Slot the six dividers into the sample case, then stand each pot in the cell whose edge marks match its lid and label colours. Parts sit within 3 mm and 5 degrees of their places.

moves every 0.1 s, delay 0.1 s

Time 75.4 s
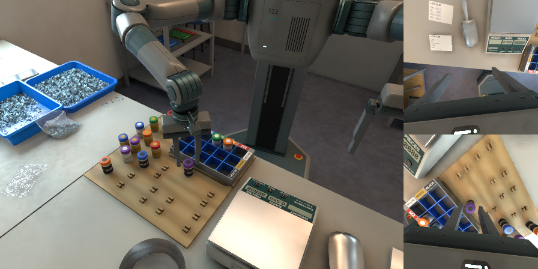C541 R485658395500600500401500483046e442572467 L601617361500600500407500537128e677562397

R500506501
R500502501
hold
hold
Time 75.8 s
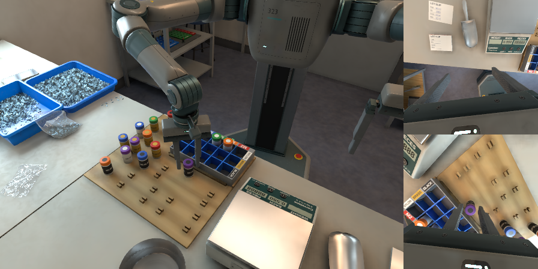C541 R485661395500600500401500483046e442574466 L601617361500600500407500537128e677562397

R500499501499500500460
R500499501499500500460
R500499501500500500460
R500499501500500500490
R500497501500500500490
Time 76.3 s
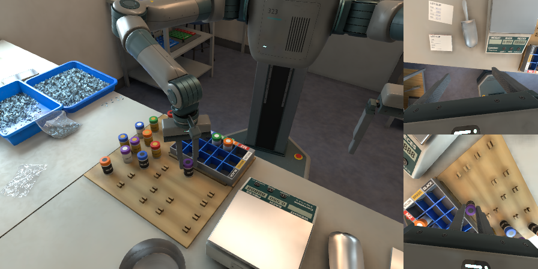C541 R486661395500600500401500483030e442574467 L601617361500600500407500537128e677562397

R500486501500500500490e502491499
R499472503
R497461511
R493459523
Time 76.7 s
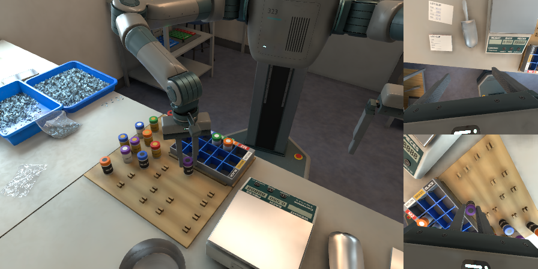C541 R485657395500600500401500483030e442571467 L601617361500600500407500537128e677561397

R486469540
R481482553
R480496555
R483506549
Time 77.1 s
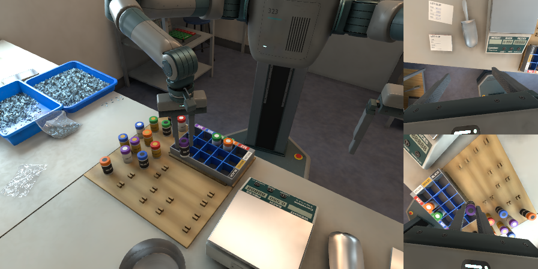C541 R482646407499600499401499483030e435565477 L601617361500600500407500537128e678562397

R490512532
R495513516
R499509505e498503502
R500504502e501500498
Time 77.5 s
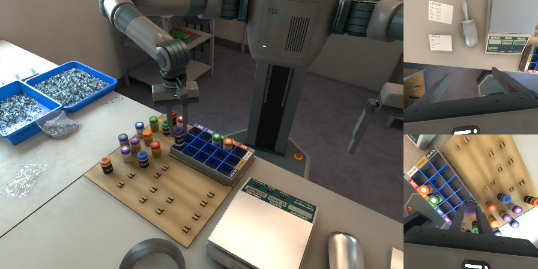C541 R477649419500600500401500483030e428567488 L601617361500600500407500537128e677562397

hold
hold
hold
hold
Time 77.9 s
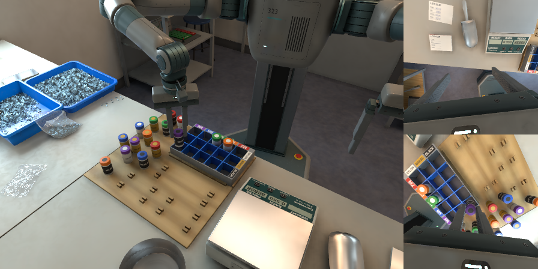C541 R477650419500600500401500484030e428567488 L601617361500600500407500537128e677561397

R500510500
R501520500
R501525500
R500521500
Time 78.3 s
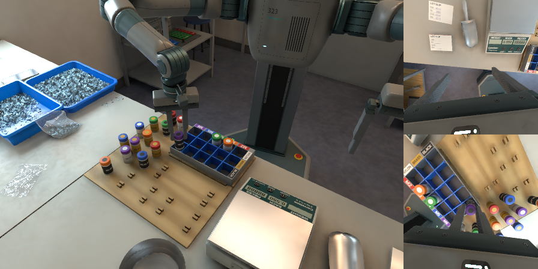C541 R477654419500600500401500483030e429568487 L601617361500600500407500537128e677561397

R500514501
R500508501
hold
R500501501499500500515
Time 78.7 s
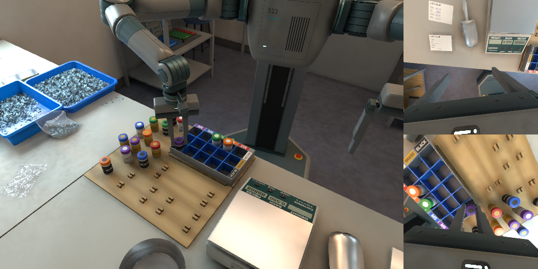C541 R477660419500600500401500483030e429572486 L601617361500600500407500537128e677561397

hold
hold
hold
hold
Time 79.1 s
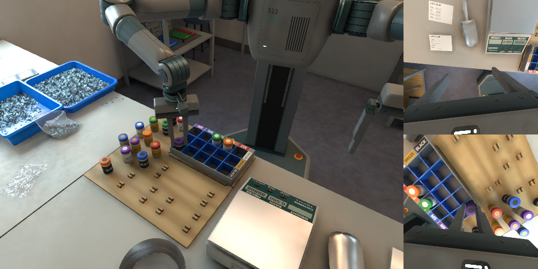C541 R477660419500600499401500483030e428572486 L601617361500600500407500537128e677561397

hold
hold
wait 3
R500485501
R498470501
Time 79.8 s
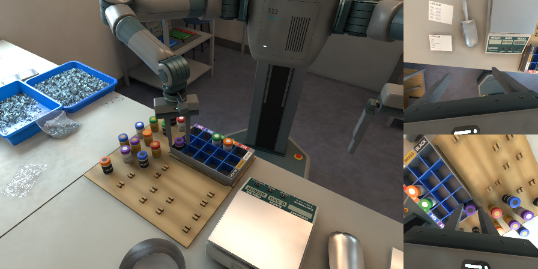C541 R477660419500600499401500483045e428572487 L601617361500600500407500537128e677561397

R489459499e499481507
R476459497e498481510
R460474494e495491513
R449492493e493501514
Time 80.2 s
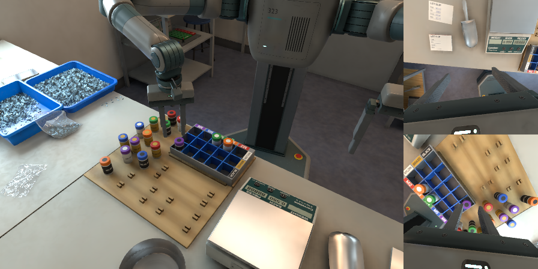C541 R472647418500600499401500483045e428567489 L601617361500600500407500537128e677561397

R455511494
R469521496
R485521499
R495516500
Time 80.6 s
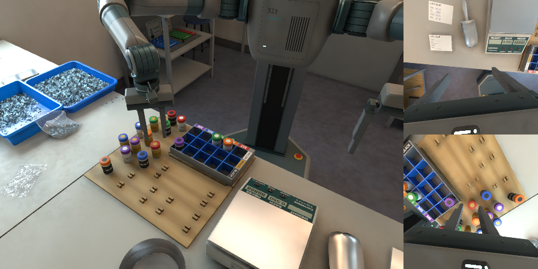C541 R458651416500600500401500484045e425568494 L601617361500600500407500537128e677561397

hold
hold
hold
hold
R500508500
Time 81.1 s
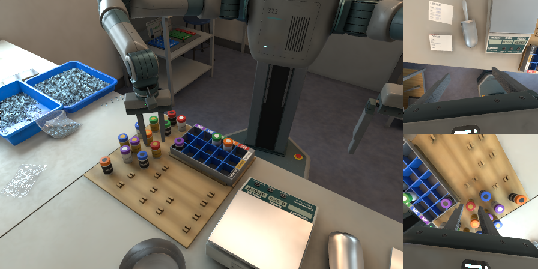C541 R458654416500600499401500483045e425570494 L601617361500600500407500537128e677561397

R500515500
R500518500
R500515500500500500500
R501510501
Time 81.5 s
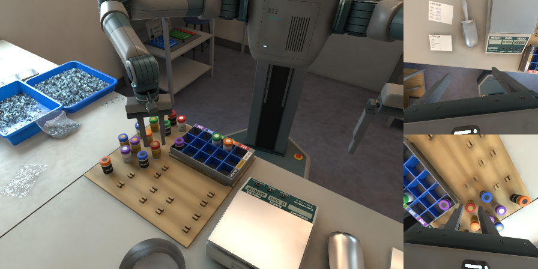C541 R457658416500600500401500483045e425572493 L601617361500600500407500537128e677561397

R501506501
hold
R500500501
hold
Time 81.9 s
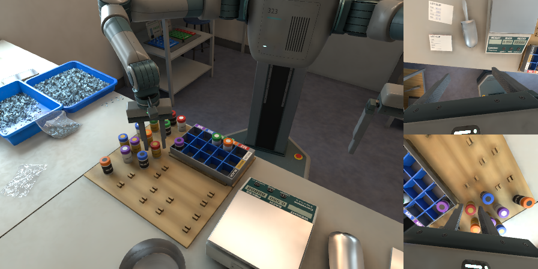C541 R458661416500600500401500483045e425574493 L601617361500600500407500537128e677561397

hold
R500499501500500500460
R500499501500500500460
R500499501500500500460
R501499501500500500490
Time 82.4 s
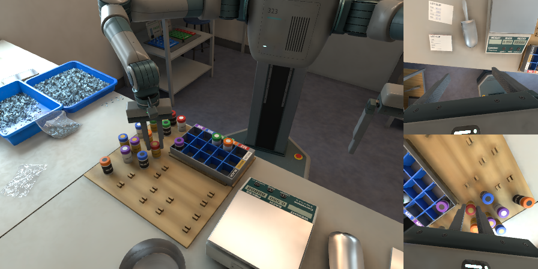C541 R458661416500600500401500483031e425574493 L601617361500600500407500537128e677561397

R501491501500500500490
R502478501500500500490
R508461499
R520448497e507473493
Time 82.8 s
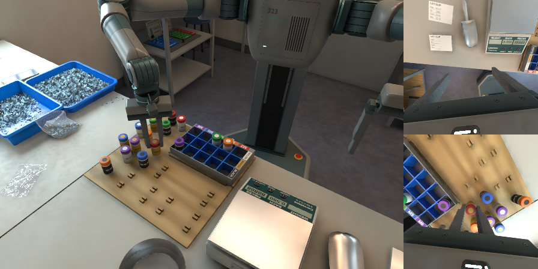C541 R458657416500600500401500483031e425573493 L601617361500600500407500537128e677561397

R536448493
R552457490
R564473488
R570487487
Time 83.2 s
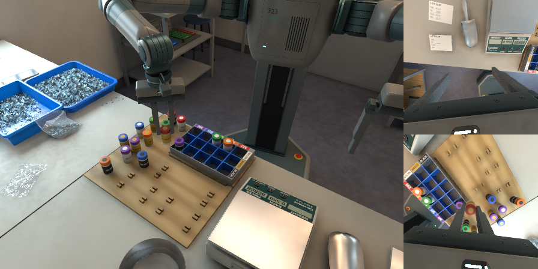C541 R470641413500600500401500484031e428564489 L601617361500600500407500537128e677562397

R573497487e532492454
R573504487e535496453
R572508487e538498453
R572512487e541503453
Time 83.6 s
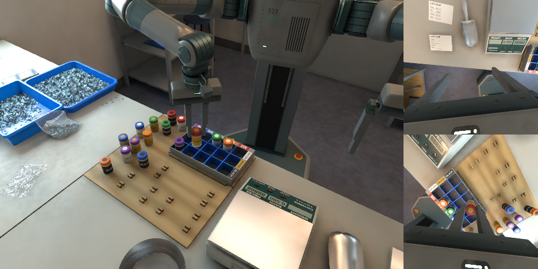C541 R495640408499600500401499483031e439560474 L601617361500600500407500537128e677561397

R566516488e540507457
R556520490e536512463
R539520493e526513474
R521518497e514513485
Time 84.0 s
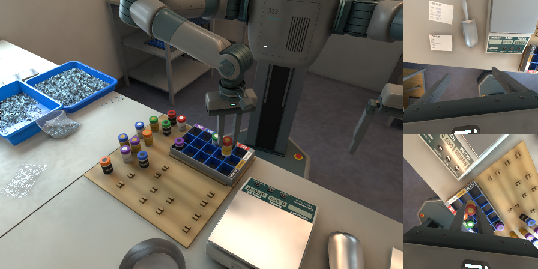C541 R517646403499600500401499483031e452561459 L601617361500600500407500537128e677561397

R508513500e506509493
hold
hold
hold
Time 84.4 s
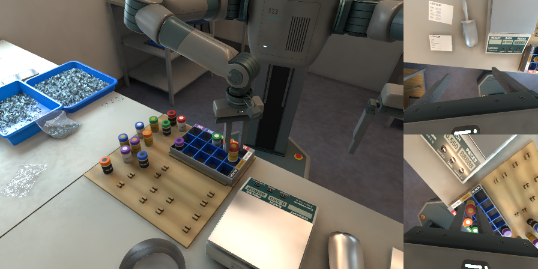C541 R521650403500600500401500484031e456564455 L601617361500600500407500537128e677561397

R500499501
hold
R500501501
R499510501
R499519501
R499523501
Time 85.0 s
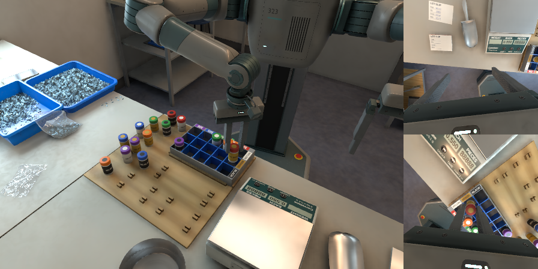C541 R521651403500600500401500483031e456565455 L601617361500600500407500537128e678561397

R500521501
R500514501
R500508502
R499503501
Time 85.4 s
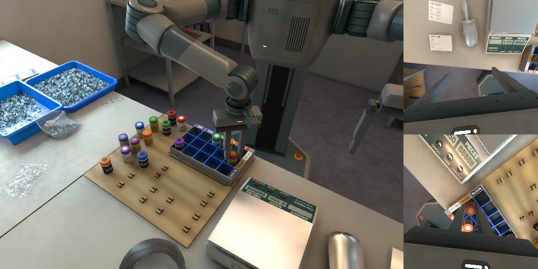C541 R521659403500600500401500483031e456570454 L601617361500600500407500537128e678561397

R499501501500500500515
hold
hold
R500499501
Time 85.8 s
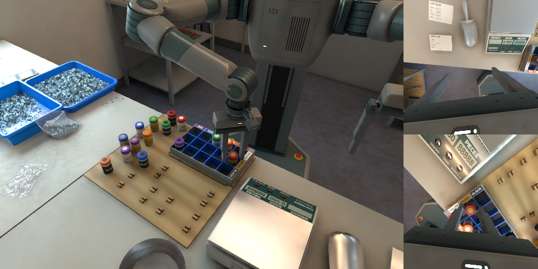C541 R521660403500600500401500483046e456570453 L601617361500600500407500537128e678561397

hold
hold
R499484502
R497470504
R488457513499499500500
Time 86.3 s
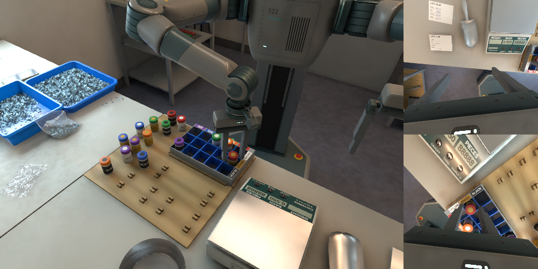C541 R521658403500600500401500483046e456570454 L601617361500600500407500537128e678561397

R478457526
R465468539500499500500
R456484549501499500500e458490546
R451498555501498500500e454498553
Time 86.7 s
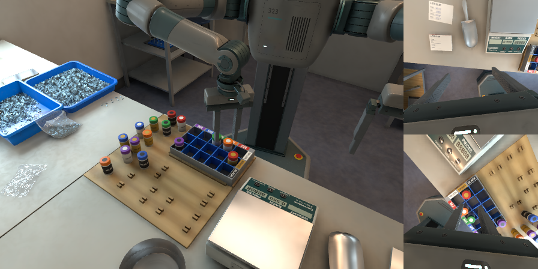C541 R513645412500600499402500482046e449562462 L601617361500600500407500537128e677561397

R449505557501498500500e455503557
R450508558501498500500e456508561
R450509557501498500500e459510565
R450510556501498500500
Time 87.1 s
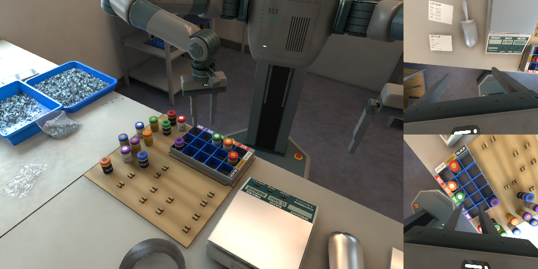C541 R495646431500600499402500480046e433562482 L601617361500600500407500537128e677561397

R453511554
R462512544
R472513533501499500500
R484512518
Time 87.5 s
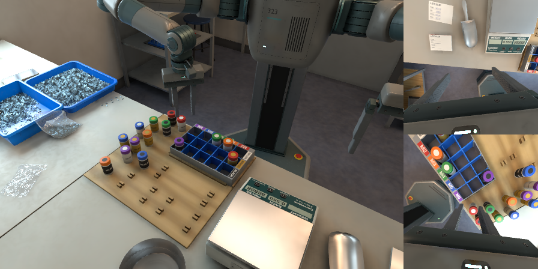C541 R480650448500600499402500478046e421567505 L601617362500600500407500537128e677562397

R493510509
hold
R500503501
hold
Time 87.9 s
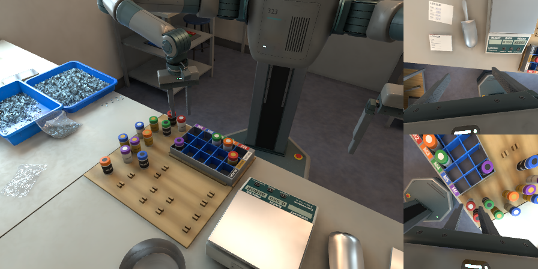C541 R477654451500600500403500478046e419570511 L601617361500600500407500537128e677562397

hold
hold
R501507501
R500514500e500504496
R500518500
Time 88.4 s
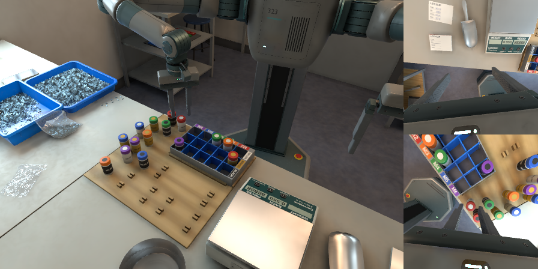C541 R477654451500600500402500478046e419570511 L601617361500600500407500537128e677562397

R500515500
R501510501
R501505501
hold
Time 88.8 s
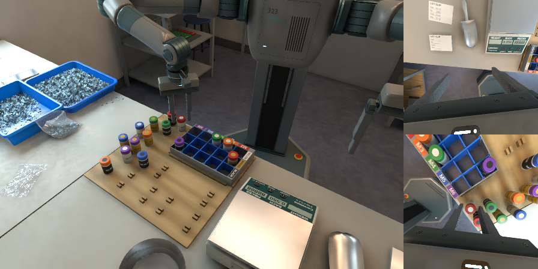C541 R477660451500600500402500478046e419572509 L601617361500600500407500537128e677562397

hold
R500500501
hold
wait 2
R501499501500500500460
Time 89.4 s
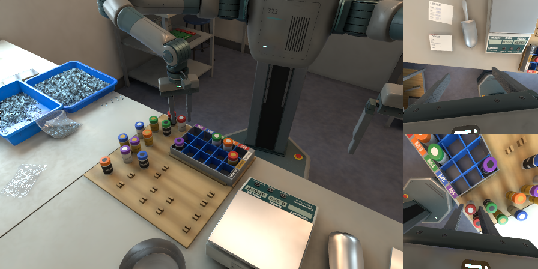C541 R477661451500600500402500478046e419572509 L601617361500600500407500537128e677562397

R501499501500500500460
R501499501500500500469
hold
R500491500
R500478500
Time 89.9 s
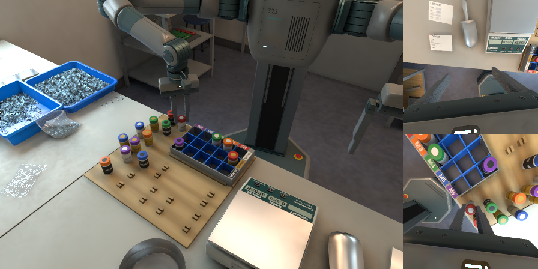C541 R477661451500600500402500478030e419572509 L601617361500600500407500537128e677562397

R503460498
R509445495e506472494
R520441486500501501500e511466480
R534448475e520465459
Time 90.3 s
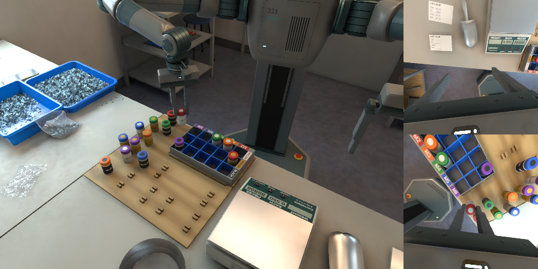C541 R478650450500600500402500478030e420567510 L601617361500600500407500537128e677561397

R546460466500501500500e528470444
R554471460500502500500e534474436
R558480457e539479434
R560486456500502500500e543484434
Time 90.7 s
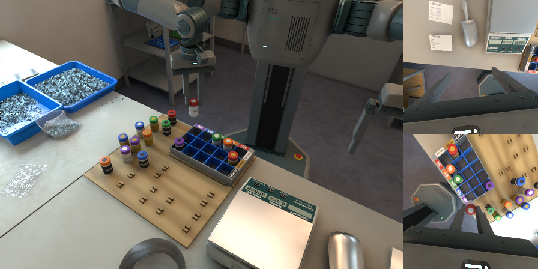C541 R492635439500600500402500479030e428556494 L601617361500600500407500537128e677562397

R560492456499502499500e546490437
R560498456499502499500e549495440
R556510458e548502445
R550524462499501500500e544513450
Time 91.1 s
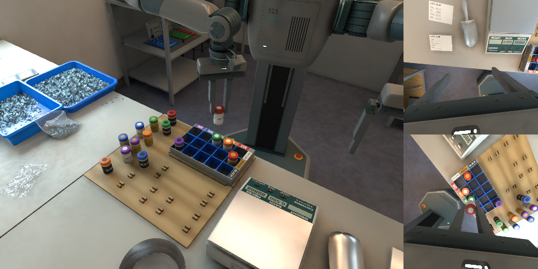C541 R512631423500600501402500482030e443551471 L601617361500600500407500537128e677561397

R538537472499501500500e533523460
R522544484e520528473
R509541494
R501531500
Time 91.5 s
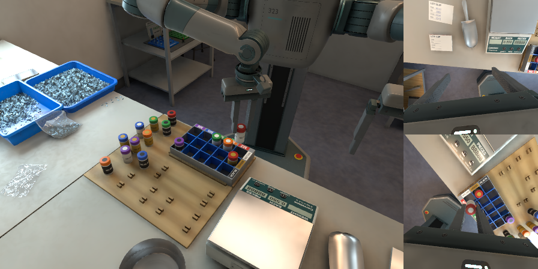C541 R527642412499600501401499483030e457556456 L601617361500600500407500537128e677561397

R499518501
hold
hold
hold
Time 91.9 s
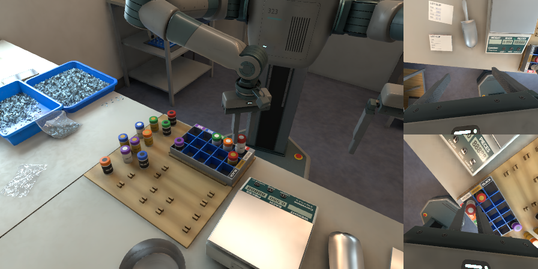C541 R527650412500600500401500483030e457561455 L601617361500600500407500537128e677561397

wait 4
R499500502
hold
hold
R499499501
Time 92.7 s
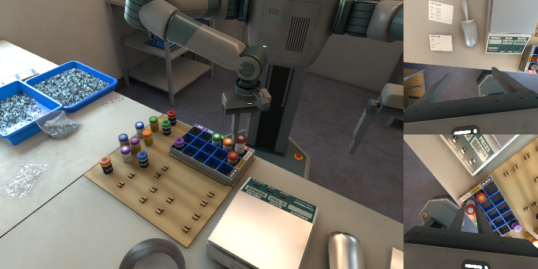C541 R527650412500600500401500483030e457561455 L601617361500600500407500537128e677562397

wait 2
R500510501
R500520501
R500525501
R500521500
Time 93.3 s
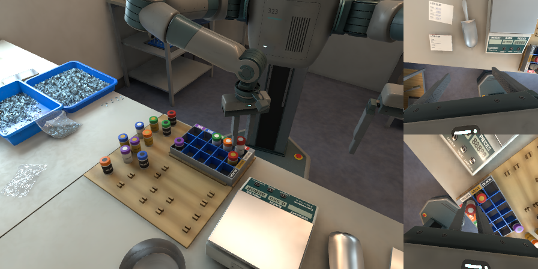C541 R527653412500600500401500483030e457563454 L601617361500600500407500537128e677562397

R500514501
R499508501
hold
R499501502500500500516
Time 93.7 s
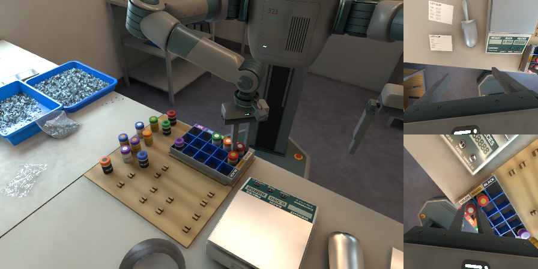C541 R527659412500600500401500483030e457567453 L601617361500600500407500537128e677562397

hold
hold
R500499501
hold
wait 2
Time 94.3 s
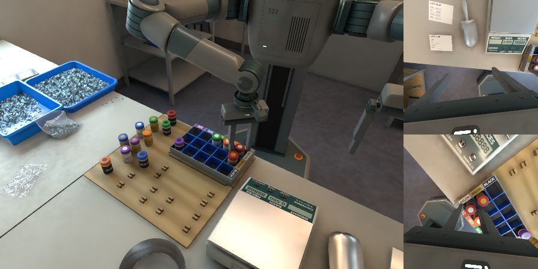C541 R527660412500600500401500483046e457568453 L601617361500600500407500537128e677562397

R500485501
R498469502
R491451505e491470514
R481444511500499499500e483467523
R464453519500498500500
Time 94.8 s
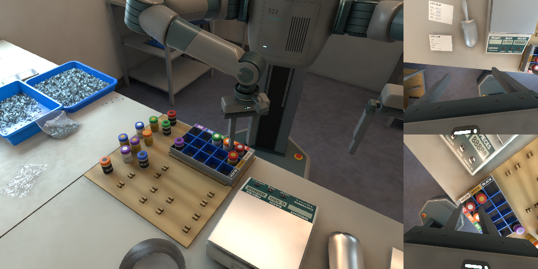C541 R526652412500600500401500483046e456563455 L601617361500600500407500537128e677562397

R448470527500496500500
R438488532500495500500
R433500535500495500500
R432506535501495500500e454511559
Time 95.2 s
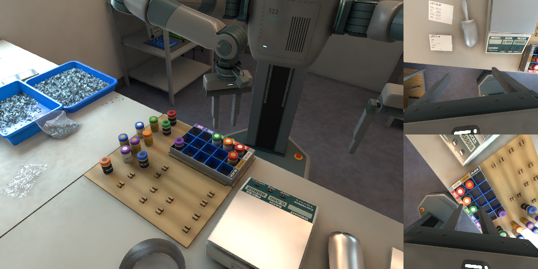C541 R511639420500600499402500479046e443556470 L601617361500600500407500537128e677562397

R432507535501495500500e458511562
R432507535501495500500e463513563
R433509535500495501500e467515564
R435514534500495501500e471519563
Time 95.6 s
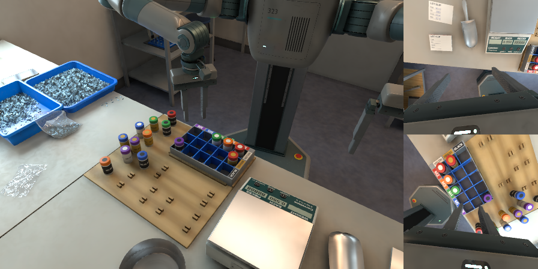C541 R488642431501600500404501473046e428560491 L601617361500600500407500537128e677562397

R440519532500496501500e478520556
R455524524
R472525516
R487520507
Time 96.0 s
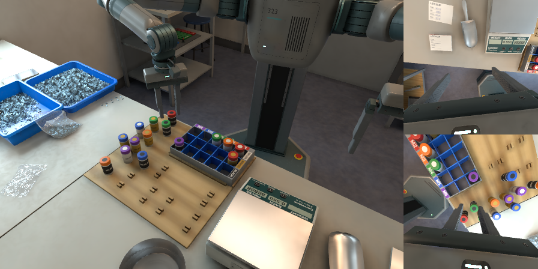C541 R467648442501600499405500469046e419567512 L601617362500600500407500537128e677562397

R496514503
hold
R500502501
R500500501500499500500
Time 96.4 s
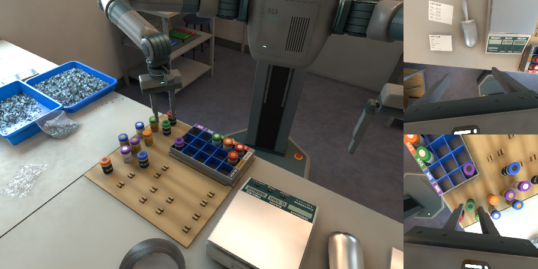C541 R464654444500600500405500468046e418570515 L601617361500600500407500537128e677562397

hold
hold
hold
R501507501
